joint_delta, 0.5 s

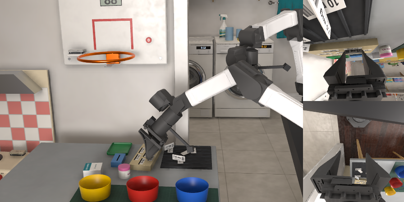R joints 44 19 86 77 89 42, 268 -59 200, -4 -2 -100, -3 100 -2, 75. L joints 18 62 59 17 102 13, 661 137 36, 68 0 -74, 0 100 0, 49. Camera 335 1395 603, 23 -93 -27, -97 -24 -3

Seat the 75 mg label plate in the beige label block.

L495489522486495495490
